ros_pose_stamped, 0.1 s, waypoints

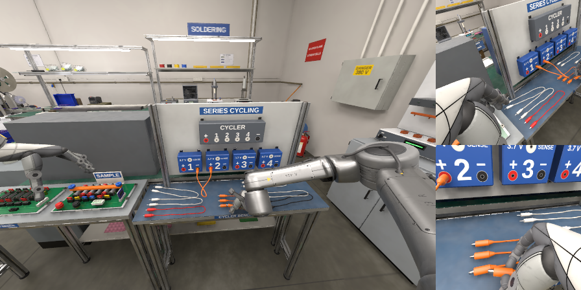R 617 -112 785, 20 47 -86, 86 -51 -8, 1, tips 18 39 122, 19 64 123, 7 47 74, -11 44 66. L 512 400 1060, -12 -32 -94, -94 34 1, 104, tips 9 10 133, 25 -112 135, 6 -113 135, -11 -113 131. Base. Camera 146 -7 1339, 90 -7 -44, -8 -100 0
right_pose: {position: {x: 0.6169, y: -0.1125, z: 0.7850}, orientation: {x: -0.843, y: -0.469, z: -0.207, w: 0.164}}
right_gripper: {position: 0.0006}
right_thumb: {thumb_x: 0.0178, thumb_y: 0.0390, thumb_z: 0.1218}
right_index: {index_x: 0.0193, index_y: 0.0643, index_z: 0.1228}
right_middle: {middle_x: 0.0073, middle_y: 0.0474, middle_z: 0.0738}
right_ring: {ring_x: -0.0106, ring_y: 0.0438, ring_z: 0.0656}
left_pose: {position: {x: 0.5125, y: 0.3999, z: 1.0598}, orientation: {x: 0.566, y: -0.806, z: 0.097, w: 0.144}}
left_gripper: {position: 0.1037}
left_thumb: {thumb_x: 0.0088, thumb_y: 0.0100, thumb_z: 0.1331}
left_index: {index_x: 0.0249, index_y: -0.1124, index_z: 0.1349}
left_middle: {middle_x: 0.0065, middle_y: -0.1126, middle_z: 0.1353}
left_ring: {ring_x: -0.0113, ring_y: -0.1133, ring_z: 0.1313}
base: {forward: 0.0000, left: 0.0000, turn_left: 0.000}

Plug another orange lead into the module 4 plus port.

right_pose: {position: {x: 0.6298, y: -0.1515, z: 0.8057}, orientation: {x: -0.887, y: -0.362, z: -0.212, w: 0.192}}
right_thumb: {thumb_x: 0.0178, thumb_y: 0.0460, thumb_z: 0.1198}
right_index: {index_x: 0.0202, index_y: 0.0581, index_z: 0.1204}
right_middle: {middle_x: 0.0073, middle_y: 0.0474, middle_z: 0.0698}
right_ring: {ring_x: -0.0107, ring_y: 0.0451, ring_z: 0.0616}
left_pose: {position: {x: 0.5133, y: 0.4007, z: 1.0590}, orientation: {x: 0.567, y: -0.806, z: 0.097, w: 0.142}}
base: {forward: 0.0002, left: -0.0004, turn_left: 0.000}
